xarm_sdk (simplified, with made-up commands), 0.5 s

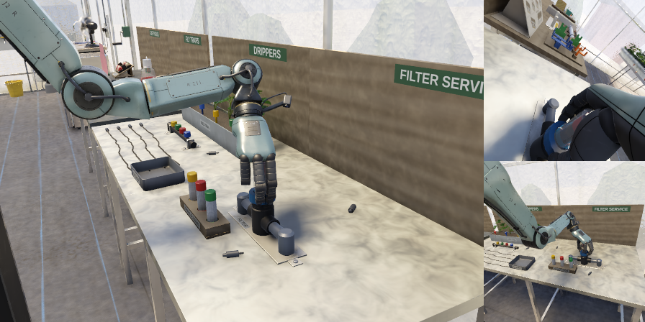R 586 212 107, -1 1 -100, 37 -93 -1, 50, tips 20 21 148, 31 90 150, 8 91 149, -14 48 76. Base. Camera 811 -627 500, -29 89 -35, 96 29 -5
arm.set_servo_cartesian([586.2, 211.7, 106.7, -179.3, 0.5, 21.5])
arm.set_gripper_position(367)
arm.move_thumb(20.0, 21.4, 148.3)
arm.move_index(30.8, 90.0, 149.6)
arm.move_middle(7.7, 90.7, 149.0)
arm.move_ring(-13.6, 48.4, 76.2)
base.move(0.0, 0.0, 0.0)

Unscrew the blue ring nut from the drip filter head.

arm.set_servo_cartesian([586.3, 210.4, 108.2, -179.6, 0.0, 66.9])
arm.set_gripper_position(257)
arm.move_thumb(21.2, 49.3, 142.2)
arm.move_index(29.4, 75.0, 146.8)
arm.move_middle(7.9, 77.6, 146.1)
arm.move_ring(-13.5, 49.5, 70.4)
base.move(-0.1, 0.0, 0.0)
